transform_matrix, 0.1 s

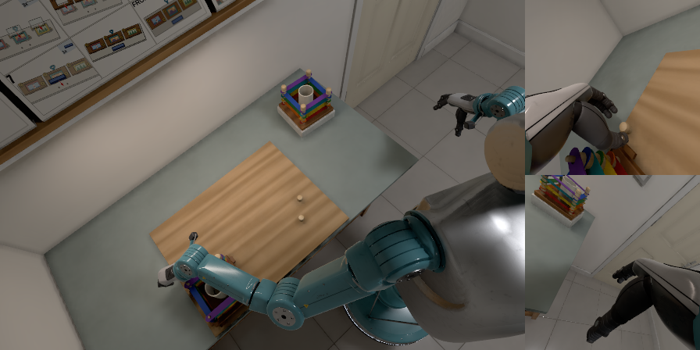R 414 -228 169, 0 0 -100, 100 0 0, 96, tips 15 -12 123, 21 106 124, 4 106 125. L 252 787 57, 0 3 -100, -3 -100 -3, 42, tips 15 -18 124, 21 -75 125, 4 -75 125. Base. Camera -4 452 1070, 45 -4 -89, -31 -94 -12
right matrix: 0.000 1.000 -0.002 0.414 1.000 0.000 0.000 -0.228 0.000 -0.002 -1.000 0.169; gripper: 0.096; thumb: 0.015 -0.012 0.123; index: 0.021 0.106 0.124; middle: 0.004 0.106 0.125
left matrix: 1.000 -0.030 0.004 0.252 -0.030 -0.999 0.035 0.787 0.003 -0.035 -0.999 0.057; gripper: 0.042; thumb: 0.015 -0.018 0.124; index: 0.021 -0.075 0.125; middle: 0.004 -0.075 0.125
base: 0.000 0.000 0.000

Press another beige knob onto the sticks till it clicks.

right matrix: 0.000 1.000 0.000 0.414 1.000 0.000 0.000 -0.227 0.000 0.000 -1.000 0.169
left matrix: 1.000 -0.030 -0.006 0.252 -0.030 -0.999 0.041 0.786 -0.008 -0.041 -0.999 0.046; gripper: 0.024; thumb: 0.015 -0.029 0.124; index: 0.021 -0.065 0.125; middle: 0.004 -0.064 0.125
